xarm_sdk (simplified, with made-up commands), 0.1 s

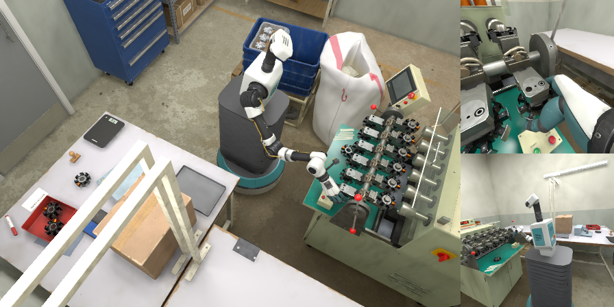R 701 -313 877, 48 40 -78, 70 -71 6, 81, tips 14 2 124, 21 99 126, 4 97 125, -13 92 122, -28 93 107. Base. Camera 601 -1257 2469, -28 44 -85, 84 54 0
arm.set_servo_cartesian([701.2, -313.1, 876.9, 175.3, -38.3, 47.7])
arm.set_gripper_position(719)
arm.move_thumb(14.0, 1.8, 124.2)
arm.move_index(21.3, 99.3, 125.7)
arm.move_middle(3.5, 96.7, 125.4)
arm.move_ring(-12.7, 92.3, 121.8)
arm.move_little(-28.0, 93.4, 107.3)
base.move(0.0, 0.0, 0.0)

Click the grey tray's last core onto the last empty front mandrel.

arm.set_servo_cartesian([701.2, -314.5, 895.6, 176.4, -37.6, 47.0])
arm.set_gripper_position(589)
arm.move_thumb(20.0, 62.8, 106.1)
arm.move_index(20.0, 70.6, 128.0)
arm.move_middle(4.5, 74.6, 123.4)
arm.move_ring(-12.7, 92.1, 121.8)
